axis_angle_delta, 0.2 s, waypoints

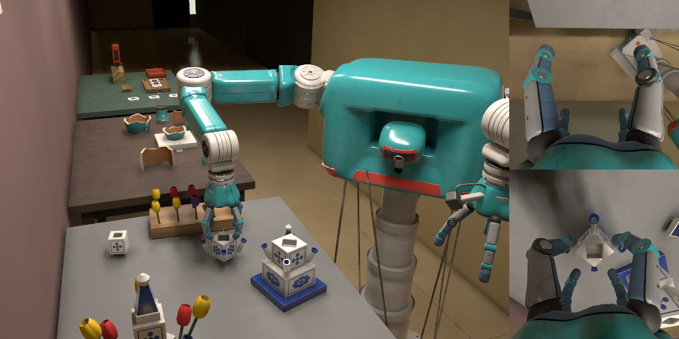R 418 -343 88, 0 0 -100, 27 96 0, 68, tips 0 -41 123, 41 0 123, 0 41 124, -41 0 123. L 520 218 249, 0 0 -100, 0 -100 0, 126, tips 0 73 123, 73 0 123, 0 -73 123, -73 0 123. Base. Camera 1273 175 679, -82 -41 -40, -45 89 0

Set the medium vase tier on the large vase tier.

right position: 0.0 0.1 -2.6; rotation: -0.07 -0.06 -1.00 0.3; gripper: 5.1; thumb: 0.0 0.9 0.0; index: -0.8 0.0 0.0; middle: 0.0 -0.9 0.0; ring: 0.8 0.0 0.0
left position: 0.0 0.0 0.0
base: 0.0 0.0 0.0
